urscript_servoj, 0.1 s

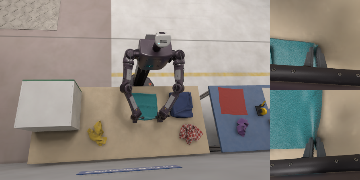R joints 73 10 -124 43 -52 20 43, 558 -150 836, -8 9 -99, 100 0 -8, 7. L joints 74 3 -129 40 -50 24 -132, 558 107 836, -9 -8 -99, 100 -1 -9, 7. Torso joints 881. Base. Camera 862 -354 2686, -33 11 -94, 5 99 10
servoj([1.2808, 0.1825, -2.1587, 0.7548, -0.9076, 0.3441, 0.7428]) # right
rq_move(239) # right
servoj([1.2883, 0.0570, -2.2551, 0.6948, -0.8687, 0.4209, -2.2957]) # left
rq_move(239) # left
set_torso([0.881])
set_base([0.000, 0.000, 0.0000])

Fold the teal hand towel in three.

servoj([1.3356, 0.2706, -2.1156, 0.9179, -0.9236, 0.2726, 0.7712]) # right
rq_move(237) # right
servoj([1.3551, 0.1450, -2.2030, 0.8749, -0.8837, 0.3308, -2.2577]) # left
rq_move(237) # left
set_base([0.000, 0.000, -0.0002])
